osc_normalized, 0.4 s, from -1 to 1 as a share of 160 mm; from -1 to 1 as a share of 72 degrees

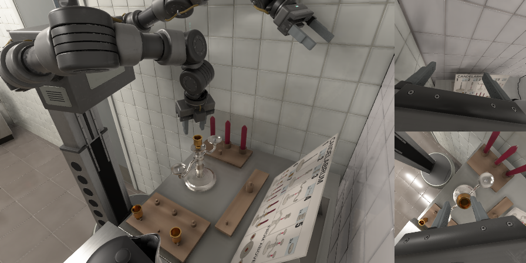R 512 -97 1109, -19 25 -95, 77 64 1, 47. L 846 4 1371, 75 -40 -53, -46 -89 2, 110. Camera 742 -690 1507, -29 79 -54, 95 31 -5

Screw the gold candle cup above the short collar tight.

[0.040, 0.003, 0.009, -0.087, -0.111, 0.302, 0.14, 0.001, 0.003, 0.000, 0.000, 0.000, 0.000, -1.00]
